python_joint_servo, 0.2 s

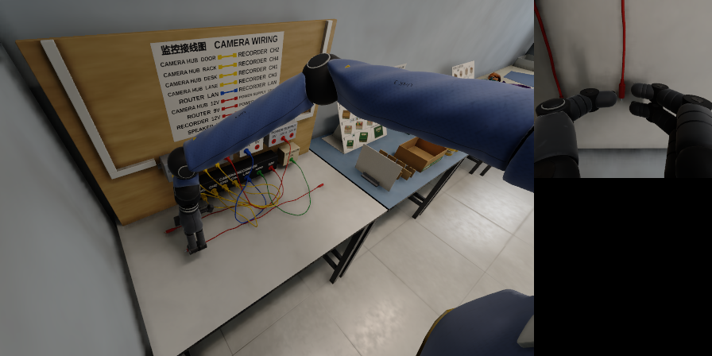R joints 84 14 -118 80 -55 1 -13, 798 22 41, -1 11 -99, -98 18 3, 18, tips 0 -20 157, 15 20 159, -15 21 159. Torso joints 882. Base. Camera 288 185 822, 51 -53 -68, -68 -73 6
arm.servo_j([1.464, 0.250, -2.051, 1.400, -0.957, 0.025, -0.222])
arm.gripper.move(0.018)
arm.move_thumb(0.000, -0.020, 0.157)
arm.move_index(0.015, 0.020, 0.159)
arm.move_middle(-0.015, 0.021, 0.159)
torso.move(0.882)
base.move(0.000, 0.000, 0.000)

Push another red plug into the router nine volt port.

arm.servo_j([1.437, 0.224, -2.072, 1.339, -0.948, 0.053, -0.261])
arm.move_thumb(0.000, -0.022, 0.158)
arm.move_index(0.015, 0.020, 0.160)
arm.move_middle(-0.015, 0.021, 0.160)
